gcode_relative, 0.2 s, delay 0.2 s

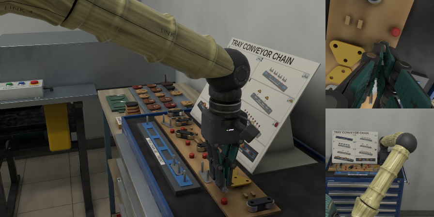R 794 -334 1009, 0 0 -100, -99 -13 0, 5. Camera 568 -935 1400, 15 92 -35, 99 -17 -1

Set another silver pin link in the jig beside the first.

G91 G1 X-12.7 Y24.0 Z12.8 A0.0 B0.0 C0.0 S0.0
